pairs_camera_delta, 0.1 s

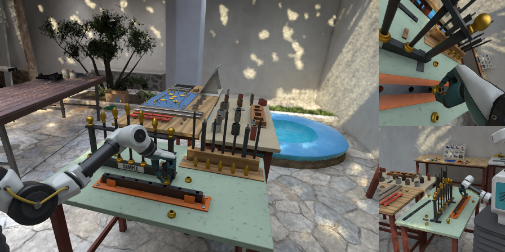R -89 196 827, 15 97 20, 70 -25 67, 7, tips 15 31 124, 16 61 125, 6 45 63, -10 42 56, -22 42 51. Base. Camera 585, 4 -93 -38

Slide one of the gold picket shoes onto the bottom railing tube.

position x=-6 y=+5 z=+6 rotation rx=+0.0 ry=-0.1 rz=+0.1 grip=-7 thumb thumb_x=+1 thumb_y=+10 thumb_z=-3 index index_x=+1 index_y=-10 index_z=-3 middle middle_x=+0 middle_y=-1 middle_z=+1 ring ring_x=+0 ring_y=+0 ring_z=+0 little little_x=+1 little_y=-1 little_z=+1 | base forward=+0 left=+0 turn_left=+0.0
